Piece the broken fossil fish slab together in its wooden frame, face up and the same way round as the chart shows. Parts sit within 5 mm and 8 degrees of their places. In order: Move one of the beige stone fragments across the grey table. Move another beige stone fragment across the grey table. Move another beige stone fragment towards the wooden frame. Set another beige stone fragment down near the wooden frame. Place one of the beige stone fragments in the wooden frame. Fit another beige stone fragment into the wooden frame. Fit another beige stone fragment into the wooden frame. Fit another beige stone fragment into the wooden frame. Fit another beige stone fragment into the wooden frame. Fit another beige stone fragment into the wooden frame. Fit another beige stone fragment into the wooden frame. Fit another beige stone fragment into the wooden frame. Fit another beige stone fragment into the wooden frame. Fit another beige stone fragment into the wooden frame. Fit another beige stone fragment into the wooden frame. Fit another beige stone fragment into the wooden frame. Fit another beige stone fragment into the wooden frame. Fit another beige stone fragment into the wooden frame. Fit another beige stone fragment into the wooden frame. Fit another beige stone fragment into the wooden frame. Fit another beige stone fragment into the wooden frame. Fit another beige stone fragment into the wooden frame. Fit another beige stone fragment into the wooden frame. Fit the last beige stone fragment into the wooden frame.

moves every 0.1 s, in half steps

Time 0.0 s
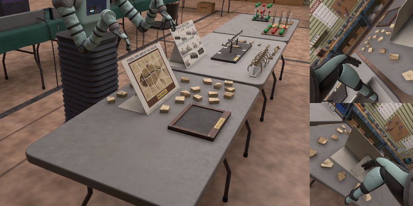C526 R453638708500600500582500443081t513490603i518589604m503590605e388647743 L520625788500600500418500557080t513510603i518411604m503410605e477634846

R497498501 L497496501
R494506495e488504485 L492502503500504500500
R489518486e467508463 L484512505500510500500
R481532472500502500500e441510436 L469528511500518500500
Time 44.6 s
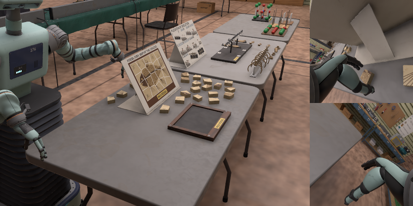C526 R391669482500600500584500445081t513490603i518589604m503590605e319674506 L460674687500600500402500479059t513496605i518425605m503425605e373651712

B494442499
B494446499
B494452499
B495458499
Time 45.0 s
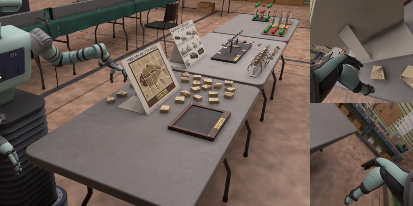C526 R377669463500600500583500445081t513490603i518589604m503590605e305674487 L447674667500600500402500480059t513496605i518425605m503425605e360651692

B496464499
B497470500
B498477500
B499485500
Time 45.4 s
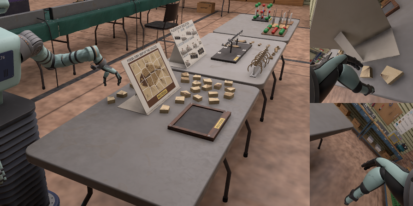C526 R370669453500600500583500445081t513490603i518589604m503590605e297674475 L440674657500600500402500480059t513496605i518425605m503425605e352651681

L500500504500500500500 B499493500
B501495505
B505490519
B509482536
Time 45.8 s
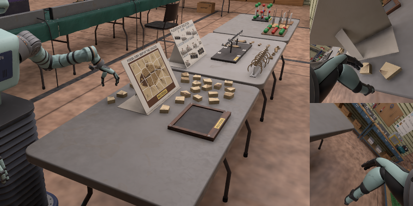C526 R374669453500600499585500448081t513490603i518589604m503590605e298674471 L436675660500600499403500476059t513496605i518425605m503425605e348651678

B513474550
B517469558
B518467562
B516469559
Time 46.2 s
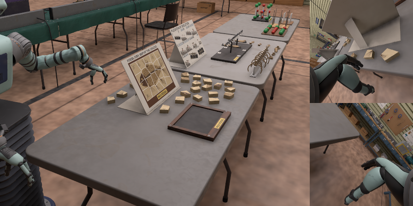C526 R395669450500600500593500464081t513490603i518589604m503590605e316674457 L419674665500600500409500459059t513496605i518425605m503425605e330651669

B513474550
B510481536
B505490518
L498500504
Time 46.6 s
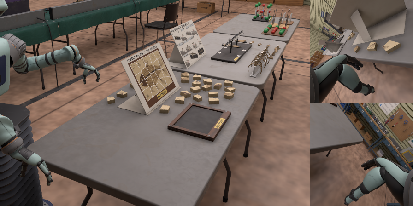C526 R405670450500600500596500473081t513490603i518589604m503590605e328674449 L410674666500600500413500451059t513496605i518425605m503425605e318651662

hold
hold
hold
hold
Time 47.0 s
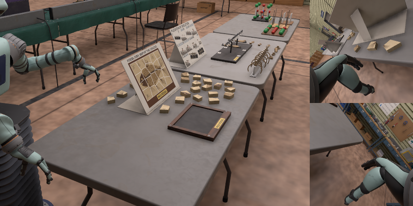C526 R405669451500600500596500472081t513490603i518589604m503590605e328674449 L410674667500600500413500451059t513496605i518425605m503425605e319651662

hold
hold
hold
L511498506t500499500m500501500
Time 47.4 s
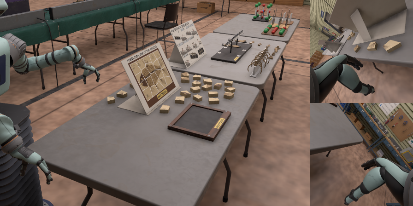C526 R405669451500600500596500472081t513490603i518589604m503590605e328674449 L411674667500600500413500451059t513496605i518425605m503425605e319651662

L527498514
L550498526500498500500
L569500536
L582500542501498498500
